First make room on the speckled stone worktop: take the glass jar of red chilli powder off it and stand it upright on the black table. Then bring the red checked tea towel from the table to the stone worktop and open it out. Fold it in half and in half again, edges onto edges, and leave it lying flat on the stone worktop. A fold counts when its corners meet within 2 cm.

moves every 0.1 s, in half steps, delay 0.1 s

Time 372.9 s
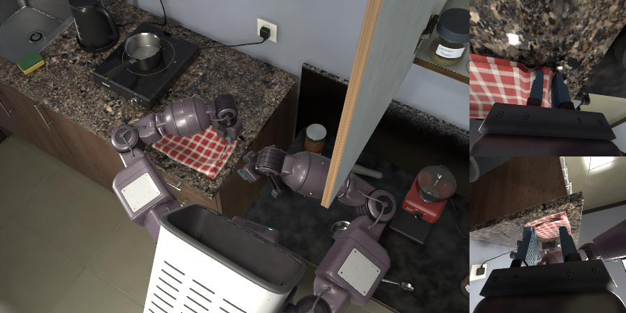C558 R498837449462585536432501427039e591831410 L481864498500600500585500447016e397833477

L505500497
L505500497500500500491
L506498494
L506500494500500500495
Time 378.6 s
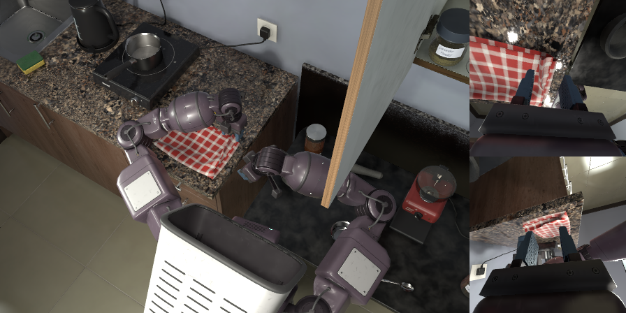C558 R498837449462585536432501427039e591831410 L484851493500600500584500447045e403831479

hold
L498504501493500488515
L497508499485500476500
L495510498483500473500
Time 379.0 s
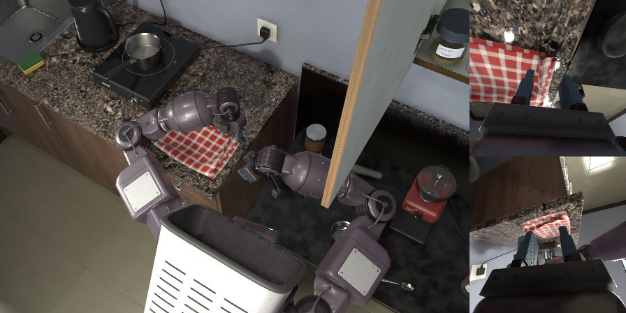C558 R498837449462585536432501427039e591831410 L484852493508600494584490447052e399831477

L496510500483500473500
L496510500482500471500
L496508500482500471500
L496506500483500473500
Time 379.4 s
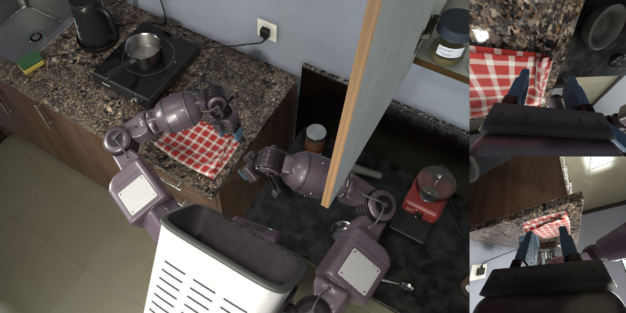C558 R498837449462585536432501427039e591831410 L483854493529594482579466450060e390830472

L497508499483500473500
L495508498483500473500
L496506500484500475500
L496502502489500483500
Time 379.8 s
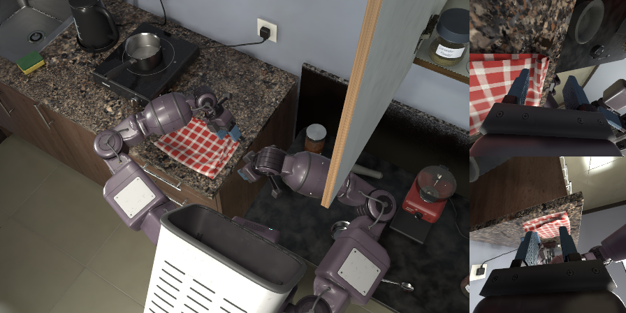C558 R498837449462585536432501427039e591831410 L482855493546584471571445455060e384828467

L498502501
hold
hold
L503510496
L506520494501500502500
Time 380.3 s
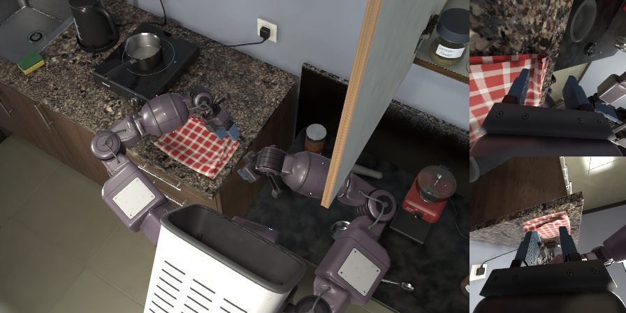C558 R498837449462585536432501427039e591831410 L482855493549582469569442456060e383827466

L508520493
L511514494
L513506491
L515502490
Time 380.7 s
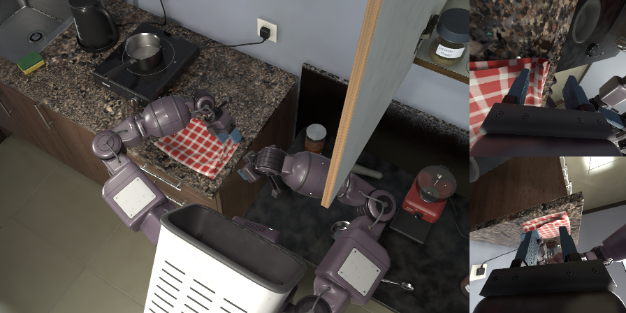C558 R498837449462585536432501427039e591831410 L484859492548582469569443456060e384829467

L515500490
L516500491
L514498492
L513498491
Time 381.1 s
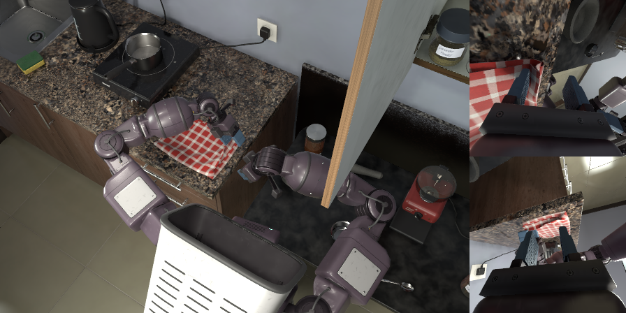C558 R498837449462585536432501427039e591831410 L487859490548582469569443456060e386830469

L515498490502500499500
L516498491
L516496491
L513496491e507496505
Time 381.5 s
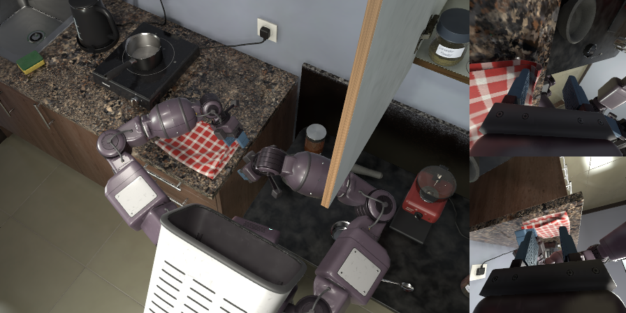C558 R498837449462585536432501427039e591831410 L490859488548582470569443456060e388831470

L508498493
hold
hold
hold
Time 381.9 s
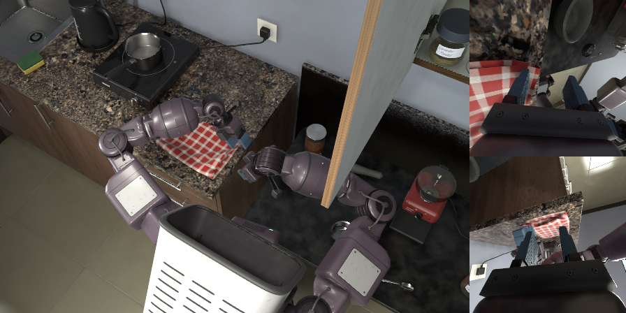C558 R498837449462585536432501427039e591831410 L492858487548582470569443456060e388830471

hold
L500486500
L499476503
L497472504498500501500
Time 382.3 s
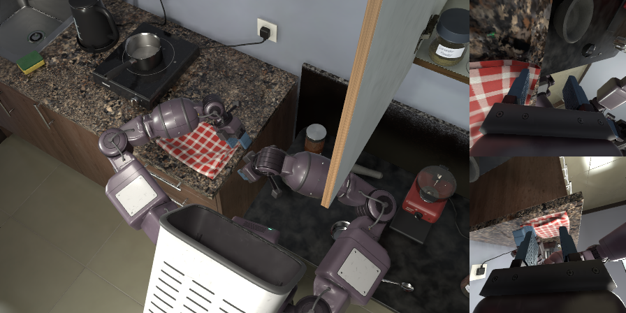C558 R498837449462585536432501427039e591831410 L492857487548582470569443456060e388830471

L493474499
L480482497
L466490496
L457496496
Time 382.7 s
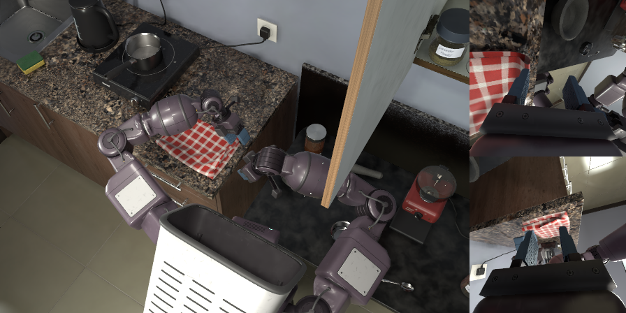C558 R498837449462585536432500427039e591831410 L489852487548582469570443456060e386828468

L454500495
L451502495
L454500495
L470498496
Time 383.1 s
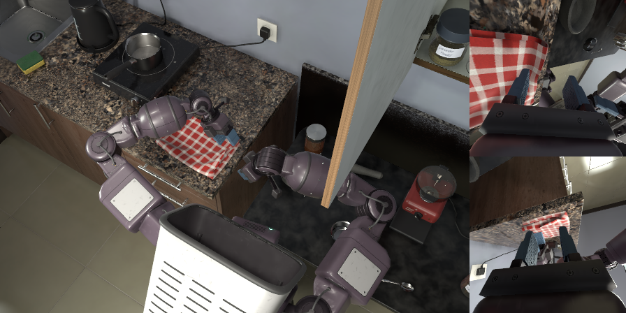C558 R498837449462585536432500427039e591831410 L479852486548582469569443456060e378821460

hold
hold
hold
L472502524508500511482
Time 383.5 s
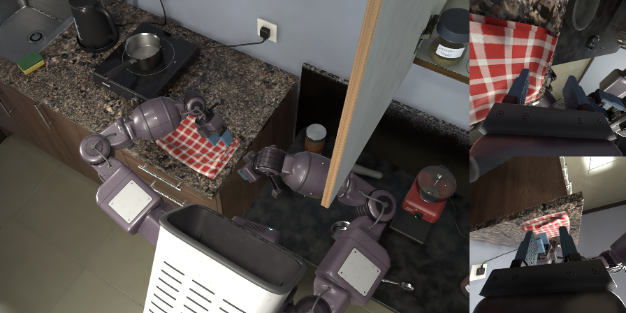C558 R498838449462585536432500427039e591831410 L476852485548582469569443456060e377820459

L444504548515500524500
L434506559518500529500
L435508556518500529500
L437508552517500527500
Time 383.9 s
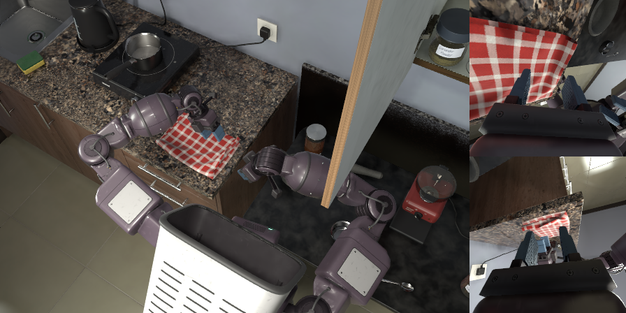C558 R498837449462585536432501427039e591831410 L465853495534591478577460451043e377819458

L441508550516502525500
L445512546514502522500
L448516542512500518500
L450518538511500517500
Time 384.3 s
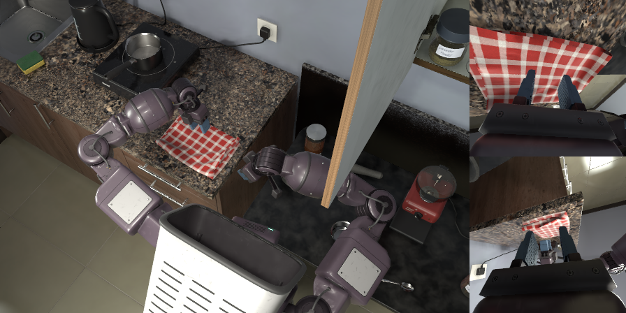C558 R498837449462585536432501427039e591831410 L453855505518598489582479447042e376819457

L452516537511500517500
L454518537511500517500
L454518537511500517500
L456518536510500518500e498506501
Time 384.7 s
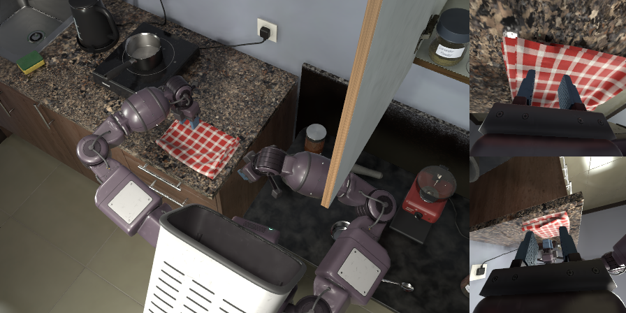C558 R498837449462585536432501427039e591831410 L442859513506600497584493446042e376818456

L456516533509500516500e498508501
L475510521507500510500
L490502507
hold
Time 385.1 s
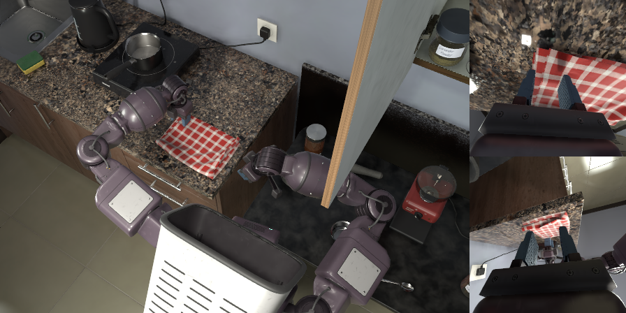C558 R498838449462585536432500427039e591831410 L435862519497600502584504446042e375819456

hold
L500512496
L498522492498498501500
L499522494
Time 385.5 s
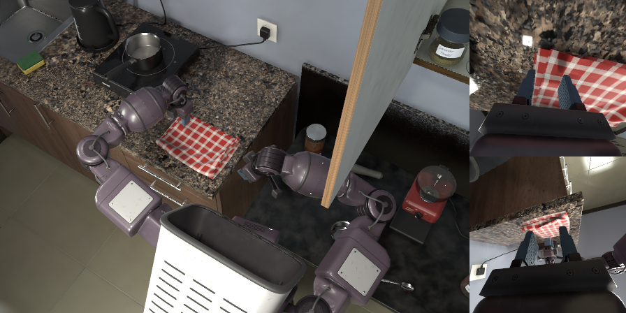C558 R498837449462585536432500427039e591831410 L435863518496600502584504446042e375818455

L499520498
hold
hold
L500502500
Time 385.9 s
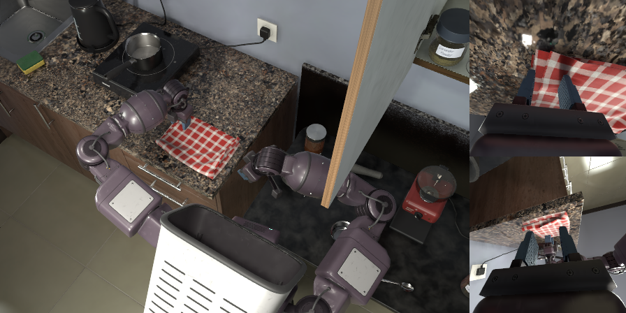C558 R498837449462585536432501427039e591831410 L435866518496600502585504447042e375818455

L500502500
hold
hold
L500500500501500502500
L500498500503500505500
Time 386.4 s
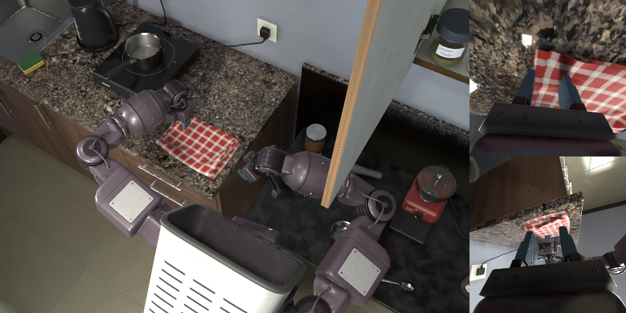C558 R498837449462585536432501427039e591831410 L435866518496600502585505447042e375818455

L500498500504500507500
L502498499503500505495
L504500498502500504500
L504500498501500502491
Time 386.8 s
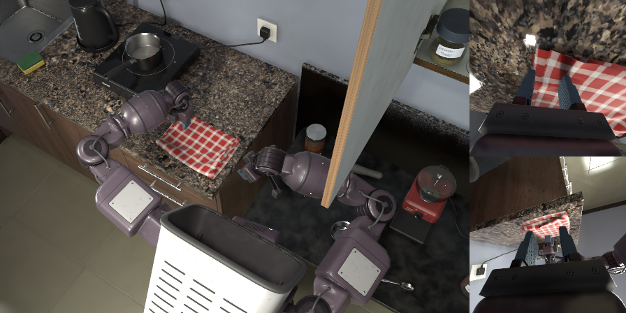C558 R498837449462585536432501427039e591831410 L435866518492600504584509447042e375819456

L504500498
L504502498500502500492
L505502497
L505500497500500500495
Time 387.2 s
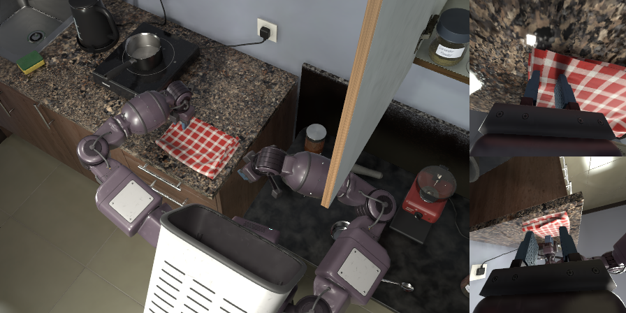C558 R498837449462585536432501427039e591831410 L436866517492600504584509446029e376819456

L505500497
L504502498500500500496
L504502498
L504500498500500500496
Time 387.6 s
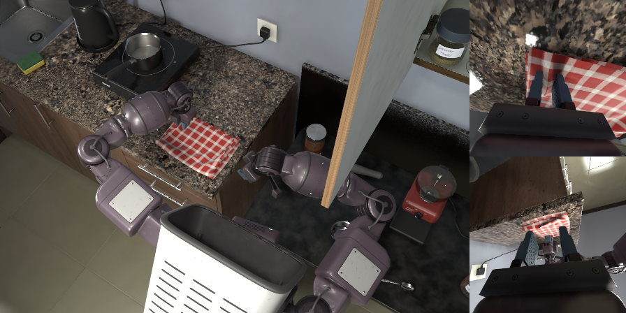C558 R498837449462585536432501427039e591831410 L437866517492600504584509447020e376819456

L505500497
L505502497
hold
hold
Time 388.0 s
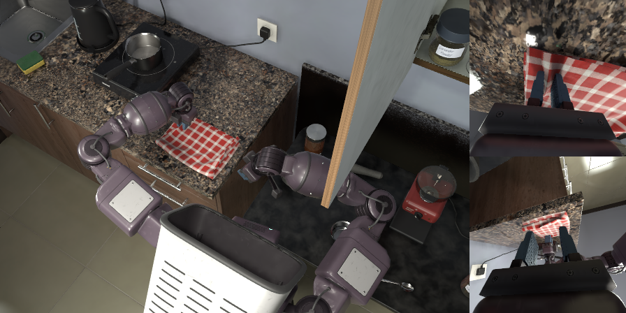C558 R498837449462585536432501427039e591831410 L438866516492600504584509447016e376819457

hold
L500500500500500500496
L502500499
L504500498500500500493
hold
L504500498500500500496
hold
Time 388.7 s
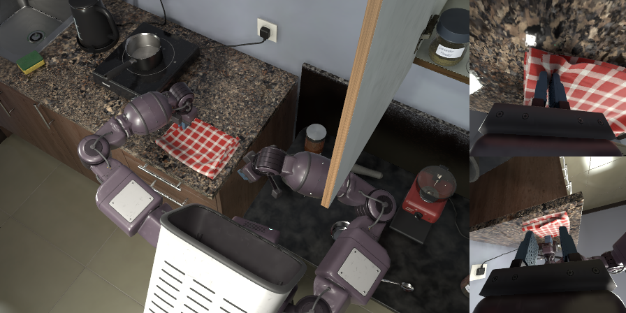C558 R498837449462585536432501427039e591831410 L438866516492600505584509447003e376819457

L504502498500500500495
L503500496
L504500498
hold
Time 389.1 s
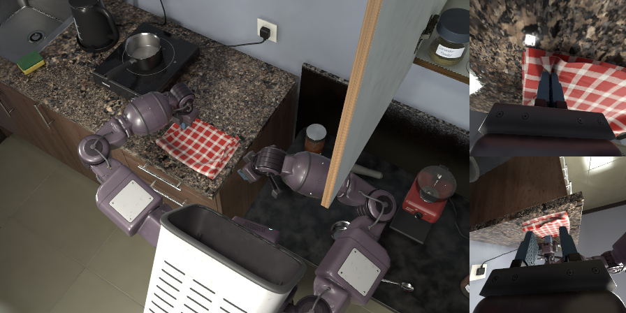C558 R498837449462585536432501427039e591831410 L439866515492600505584509447002e376819457

hold
hold
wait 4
L497496499
L496492500
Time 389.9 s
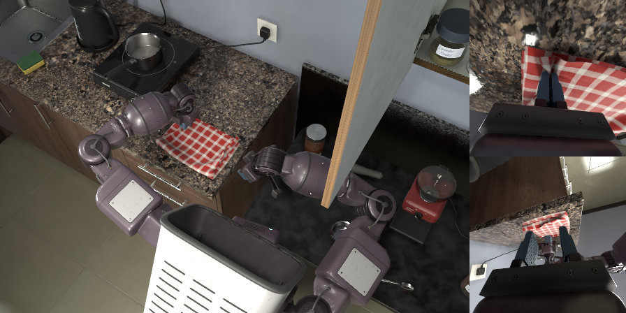C558 R498837449462585536432501427039e591831410 L439866515492600505584509447002e376819457

L492492502
L487496505
L484498504
L484500504
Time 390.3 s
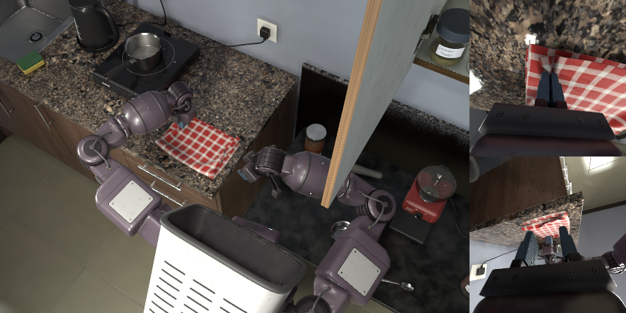C558 R498837449462585536432501427039e591831410 L436864516492600504584509447002e375818456

L489500501
L496500500
hold
hold
L497500504500500500510
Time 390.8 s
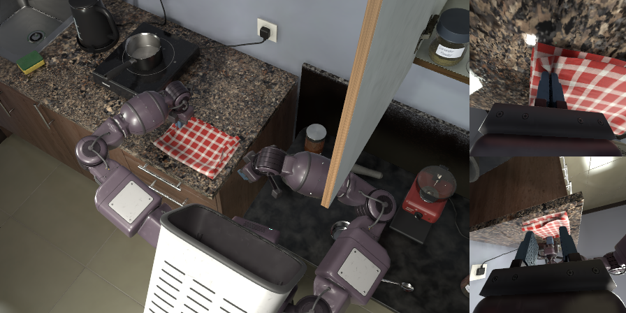C558 R498837449462585536432501427039e591831410 L435864516492600505584509447002e375817455

L492498507500500500520
L490498507
L489498506500500500531
L489500506
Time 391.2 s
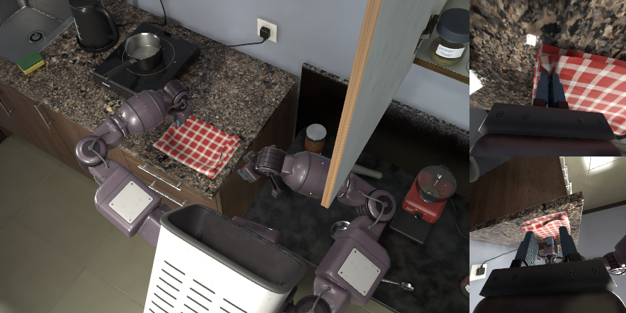C558 R498837449462585536432501427039e591831410 L433864518492600505584509447019e375817454

L489500506500500500525
L490498507
L490498507500500500505
L491498505
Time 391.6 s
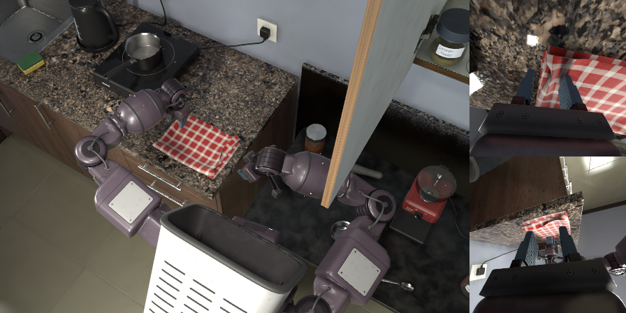C558 R498837449462585536432501427039e591831410 L431864519492600505584509447049e374817454

L493498504
L496496502
L498492501
L498484501
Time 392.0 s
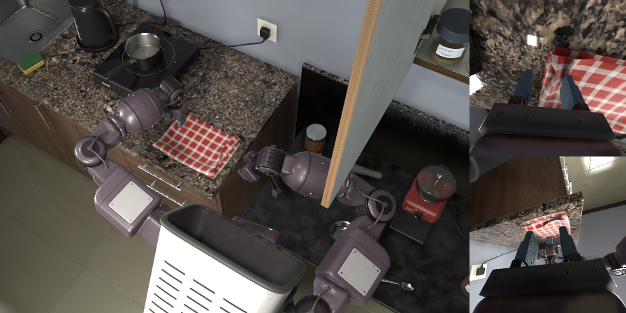C558 R498837449462585536432501427039e591831410 L430863520492600504584509447049e374816454

L498480501
L500486500
hold
hold
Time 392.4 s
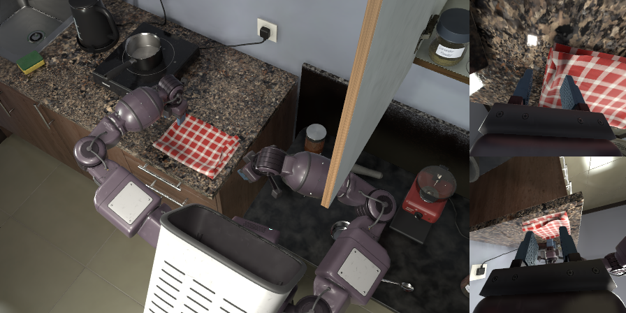C558 R498837449462585536432501427039e591831410 L430860520492600505584509447049e374816454

hold
L533490485497500495460
L565478469495500491460
L582476462494500489460
L581480460494500489500
